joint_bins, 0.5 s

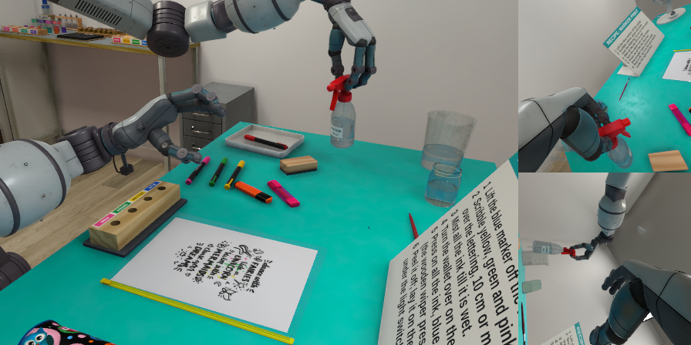R joints 59 15 -86 105 -79 -69 52, 608 211 179, 99 -10 -8, 13 64 76, 83, tips 21 6 153, 33 109 155, 9 110 155. L joints 69 49 -16 76 63 -82 -26, 817 537 242, -3 8 -100, -89 45 6, 16, tips 21 -40 153, 34 -76 154, 9 -76 155. Torso joints 468. Base. Camera 961 -459 450, -30 85 -43, 93 35 4

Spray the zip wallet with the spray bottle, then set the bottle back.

134 105 129 103 131 130 130 179 128 128 128 128 128 128 128 128 128 111 125 96 210 38 116 210 1 128 130 129 128 128 128 128 128 128 127 128 128 128
